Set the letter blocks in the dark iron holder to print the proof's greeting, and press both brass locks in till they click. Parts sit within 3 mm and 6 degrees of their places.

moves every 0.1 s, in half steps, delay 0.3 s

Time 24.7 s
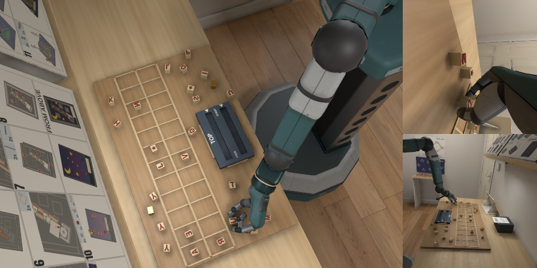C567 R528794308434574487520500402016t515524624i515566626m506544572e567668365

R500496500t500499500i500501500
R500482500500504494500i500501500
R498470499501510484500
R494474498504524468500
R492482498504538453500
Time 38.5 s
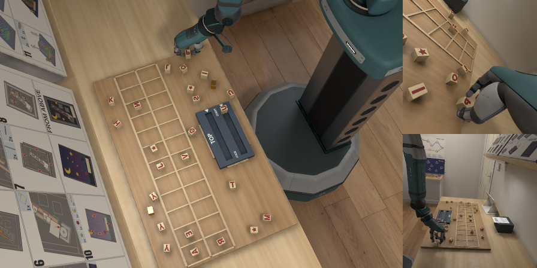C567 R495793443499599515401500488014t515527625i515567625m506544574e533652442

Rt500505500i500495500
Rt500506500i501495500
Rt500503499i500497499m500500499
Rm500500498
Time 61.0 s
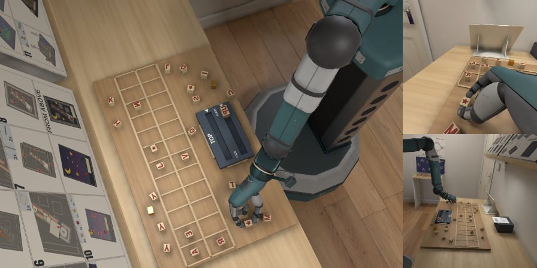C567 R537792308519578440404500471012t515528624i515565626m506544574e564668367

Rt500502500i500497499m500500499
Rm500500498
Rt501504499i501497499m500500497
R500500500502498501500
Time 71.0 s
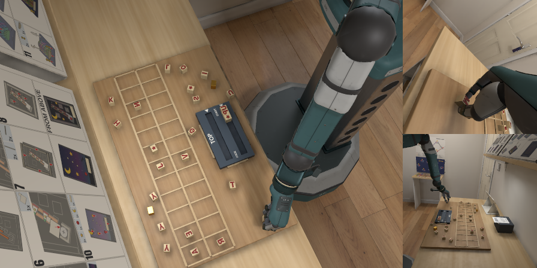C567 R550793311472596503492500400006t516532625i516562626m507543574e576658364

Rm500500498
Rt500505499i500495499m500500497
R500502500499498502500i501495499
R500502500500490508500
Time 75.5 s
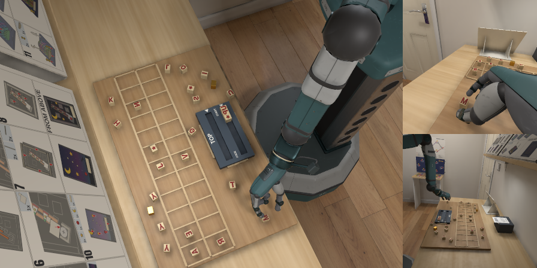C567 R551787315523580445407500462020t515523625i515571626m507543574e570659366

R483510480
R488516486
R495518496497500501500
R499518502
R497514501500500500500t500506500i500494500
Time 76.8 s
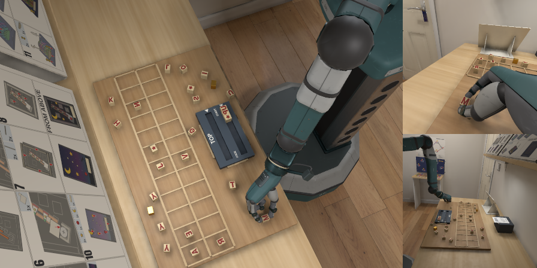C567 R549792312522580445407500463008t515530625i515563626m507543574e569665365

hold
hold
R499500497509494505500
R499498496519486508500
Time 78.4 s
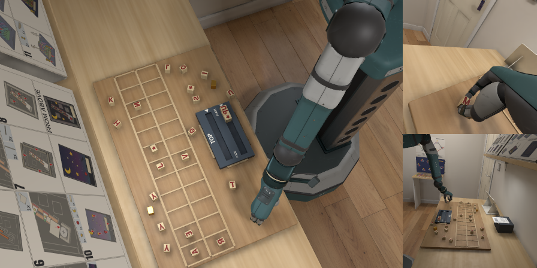C567 R549793312509599493439500421008t515530625i515562626m507543571e571658366

R487456542500508500500
R477466575499514497500
R471478594499520497500
R469486599499520497500
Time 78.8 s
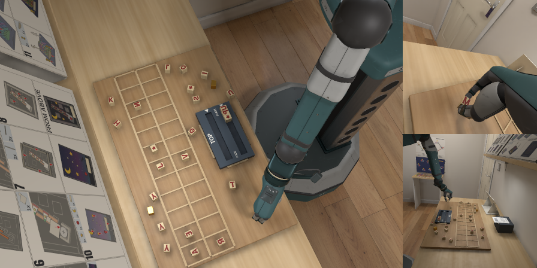C567 R548787314505600496445499416008t515530625i515562626m507543571e572653368

R469488601501522498500
R468488603501524498500
R467492605499524497500
R466496603498526499500
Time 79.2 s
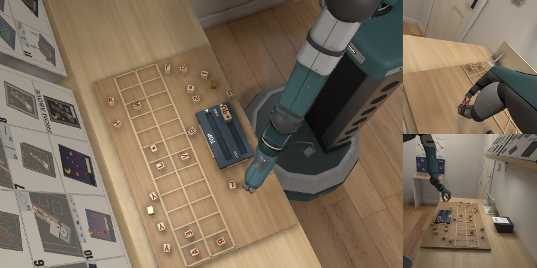C567 R542782333505600495434499425008t515530625i515562626m507543571e568645375

R466504603501526498500
R467512605501528498500
R467514605498528499500
R469514599498528499500
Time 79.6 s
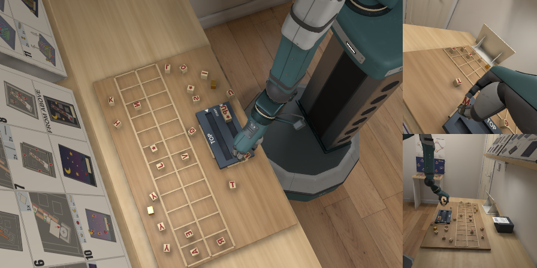C567 R536780355505600492421499439008t515530625i515562626m507543571e560641385

R475514582500524500500
R479512561500518500500
R489506536500510500500
hold
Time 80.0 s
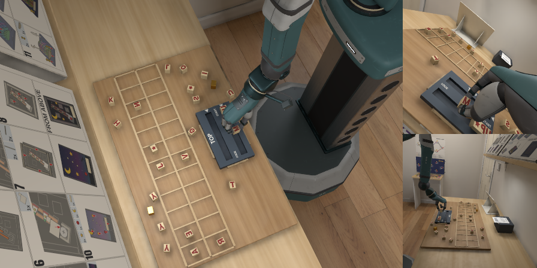C567 R530783375505599490410500456008t515530625i515562626m507543571e550643394

hold
R497500501
hold
hold
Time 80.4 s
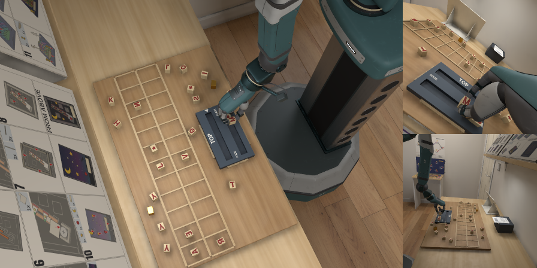C567 R528784382504599490408499462008t515530625i515562626m507543571e546645399

hold
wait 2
R500508500503498499500
R501514498503496499500
R501516498
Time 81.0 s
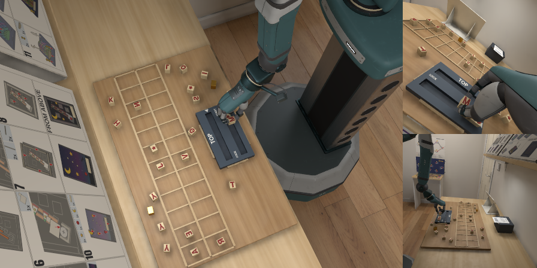C567 R527784382504599490408499462008t515530625i515562626m507543571e546645399

R500514500
R500510500
R500506500
R500506500
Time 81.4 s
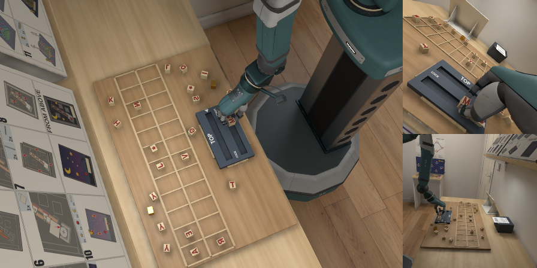C567 R528787381504600491408501461008t515530625i515562626m507543571e545647398

R499508502
R499510502500500500500
R499510502
R498506506502500501500
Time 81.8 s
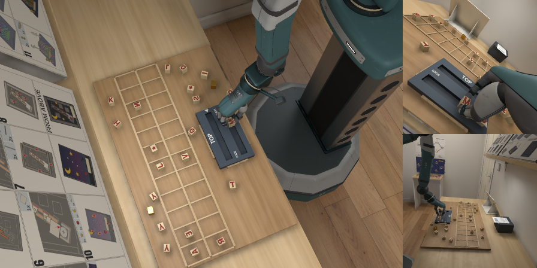C567 R527789381504600491408500461008t515530625i515562626m507543571e544649398

R498504508
R498502508
Rt500502499i501498499m500500499
Rt500501500i500499500
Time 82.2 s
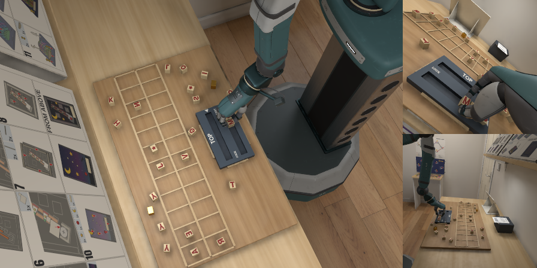C567 R527791382504600492408501460008t515530625i515562626m507543571e543651397

Rt500499500i500501500m500500501
Rt500497500i499503500m500500501
Rt500495500i499505500
Rt500494500i500508500m500500501
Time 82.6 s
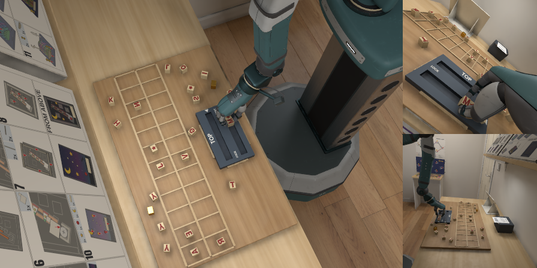C567 R527791383504600492408500461008t515530625i516562626m507543571e543651398

Rt500497500i500508500m500500502
Ri500507500
Rt500501500
Rm499500501
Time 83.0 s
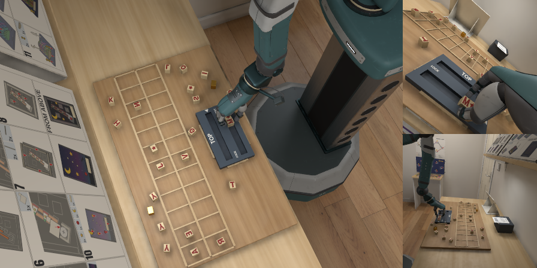C567 R527791383504600492408500461017t515524625i515568626m507543572e543651398

Ri500501500
Ri500499500
hold
R498498499500498500500i500498500
R495480490504494501500i500498500
R489464476505488504500t500498500i499500500
R477470447509474505500
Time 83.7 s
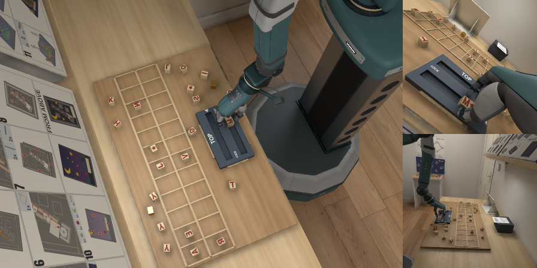C567 R527791383504600492408500461018t515525625i515572625m506543574e543651398

R463484417514464509500
R454490400516458509500i500499500
R455488396515460511500
R457484397513460512500
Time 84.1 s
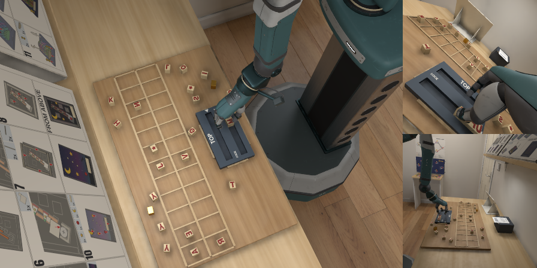C567 R524786377502600497413500451019t515523625i515571625m506543574e547645397

R457484397512462514500
R457488397512462516500
R457492397509464518500
R458498399509466518500
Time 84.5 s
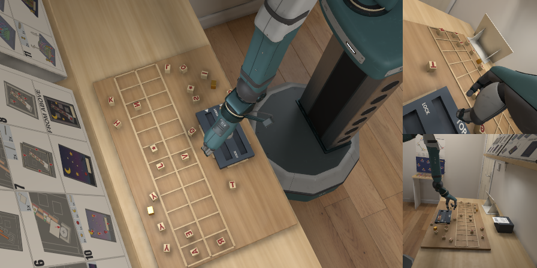C567 R514783356493599508431501427020t515523625i515571626m506543574e552645390

R458502399509466519500
R458508399508468521500
R457512401506468521500
R457514401506470523500
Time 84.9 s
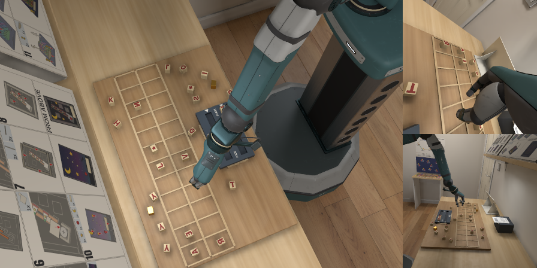C567 R503781335478597513453501412019t515523625i515571626m506543574e554651383

R457516401505470525500
R459516402502470528500
R461514408502472528500
R470514428499480523500
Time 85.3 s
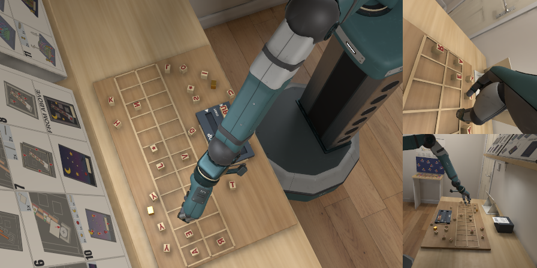C567 R493783313461591511475501403020t515523625i515571626m506543574e554664376

R481516448499486516500
R489510474
R496504492499498504500
hold
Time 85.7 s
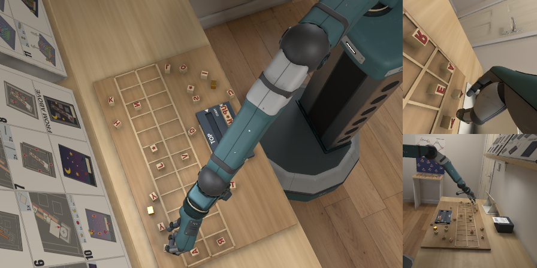C567 R484786294444583504495501400020t515523625i515571626m506543574e555682371

hold
R503512497497500501500
R506522495
R504526499498500499500
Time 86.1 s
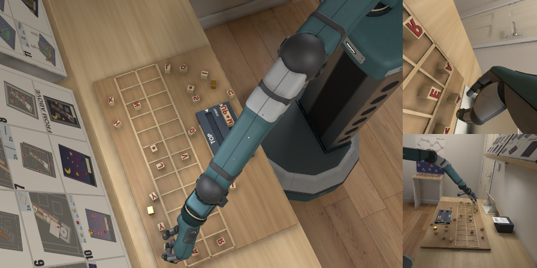C567 R483787291440580502498501400020t515523625i515571626m506543574e555687371

R502520501t500506500i500494500
hold
R500504500t500506500i500494500
Rt500505500i500494500
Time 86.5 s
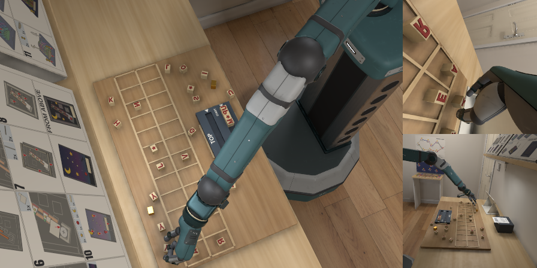C567 R483791290440580501498500400020t515523625i515571626m506543574e555690371

Rt500505500i500494500
Rt500505500i501494500
Rt500503499i501496499m500500499
Rm500500498
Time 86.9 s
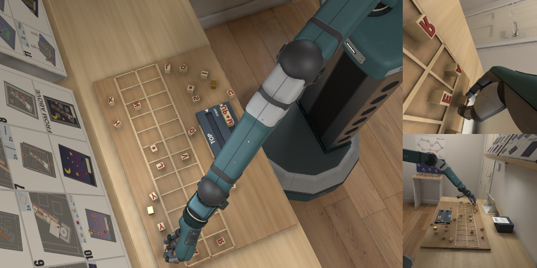C567 R483792290440580501498500400009t515530625i515564626m506543574e555692371

R502496501m500500497
R503476503
R510458507
R534456525500498500500
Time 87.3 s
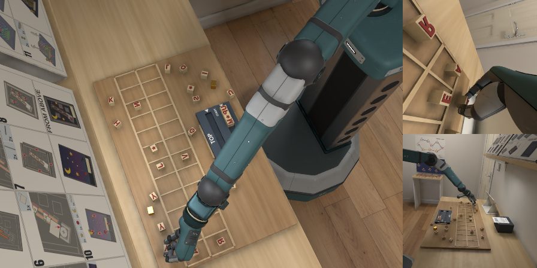C567 R483792290440580501498500400008t515530625i516562626m506544573e555691371

R559466546
R573476556500496500500
R580486560500496500500
R581494563501496498500
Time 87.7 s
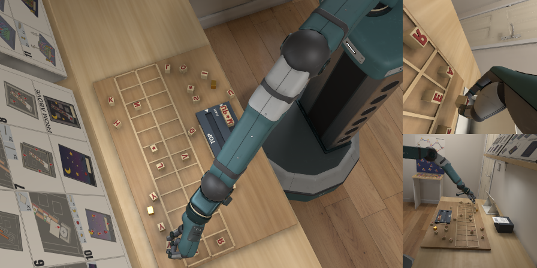C567 R487786292440580500498499400008t515530625i516562626m506544571e556680370

R581500563503496499500
R581508563503494499500
R579514562500494500500
R573524556500496500500
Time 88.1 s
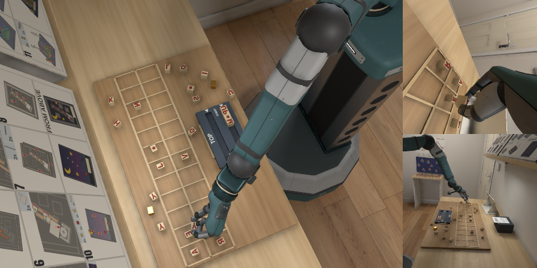C567 R504782305440580498501499400008t515530625i516562626m506544571e560663371

R561532546501496498500
R539540531
R517540514
R503530503
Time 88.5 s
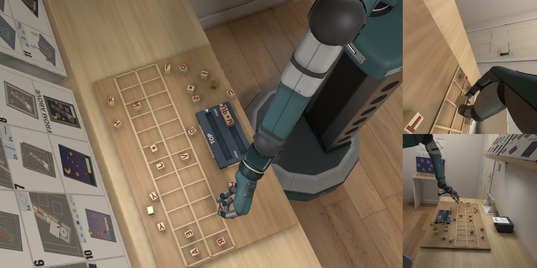C567 R521784317440580496505499400008t515530625i516562626m506544571e564657371

R500514500501500498500
R498502499501508490500
R496498499500516479500
R496498499499526470500t502503499i500498499m500500499
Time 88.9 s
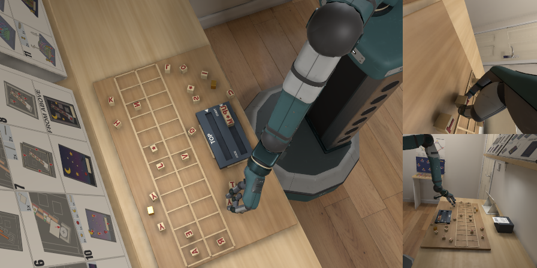C567 R526792321441580496506499400008t515530625i516562626m506544571e564662369

R497498497498532466500
R497498497496534465500
R494498498494536467500
R496498499493538469500
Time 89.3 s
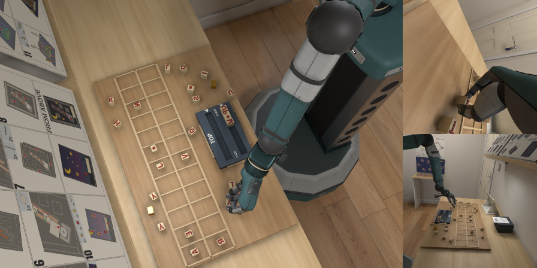C567 R526793321452588501495499400008t515530625i516562626m506544571e563660370

R496498499490538472500
R496500501487538473500
R495500503487538475500
R497500503484538476500
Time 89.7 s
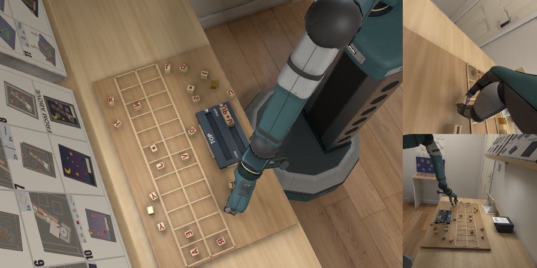C567 R526793321477597507468499405008t516530624i516562625m506544571e562659372

R497500501484540476500
R497502503482540478500
R497502503479538481500t499503499
R499502504479538481500
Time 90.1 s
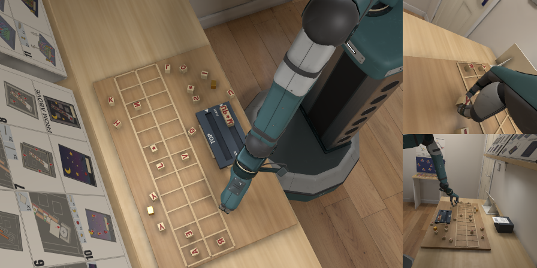C567 R526793321497600501442499418008t516530624i516562625m506544571e561659373

R498502506478538483500
R498502506478532485500
R499498504481526488500
R499480504489514495500
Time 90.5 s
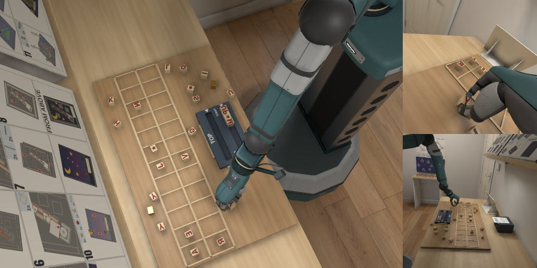C567 R526793321511598485421499439008t516530624i516562625m506544571e560659373

R499460510498502499500
R503456539505498504500
R506464569507498504500
R504474587509500505500
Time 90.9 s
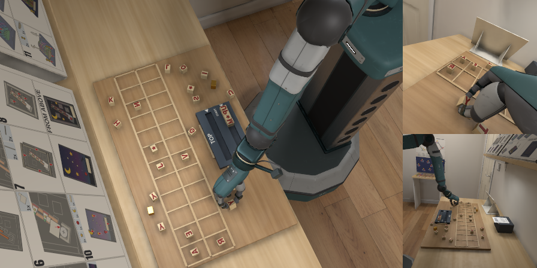C567 R526791321515594470411500455008t515530624i516562625m506544571e559659374

R505484594510502503500
R505490598510502503500
R505490598509504505500
R505496598509504505500
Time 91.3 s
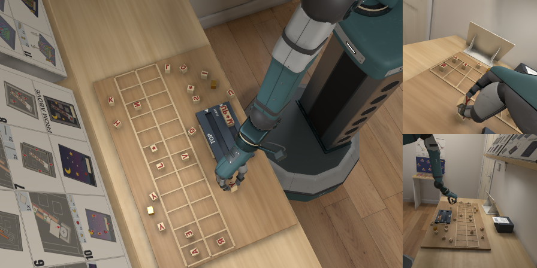C567 R527783334512596474411499454008t515530624i516562625m506544571e559649380

R505504600510504503500
R505510598510506503500
R505512594510508503500
R504512576508506502500
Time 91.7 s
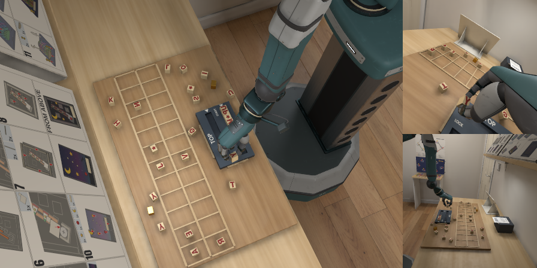C567 R528781355508598480410499457008t515530624i516562625m506544571e555644388

R502512555506504502500
R501508530504502501500
hold
hold
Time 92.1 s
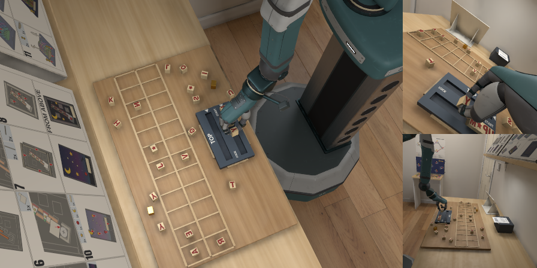C567 R529784374505599486408499461008t515530624i516562625m506544571e549644395

hold
R499508504496506499500
R499514504492512500500
R499516502494510500500
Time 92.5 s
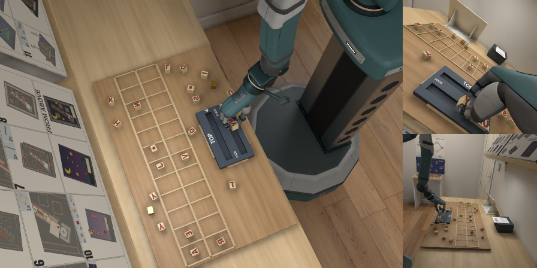C567 R529785378505599487408499462008t515530624i516562625m506544571e547645396

R499514502498504499500
R500510500
R500508500
R500506500
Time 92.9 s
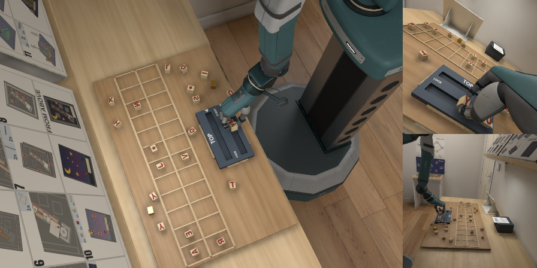C567 R529787378504598483406498467008t515530624i516562625m506544571e545649396

R500508500
R499508502
R499508502
R499506504
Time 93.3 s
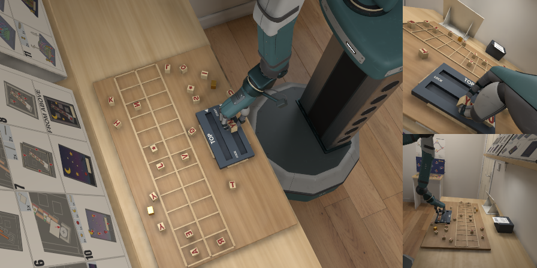C567 R529789378505598483406499467008t515530624i516562625m506544571e545651395

R498504506
R498502506
R499500504t500502500
Rt500501500i500499500
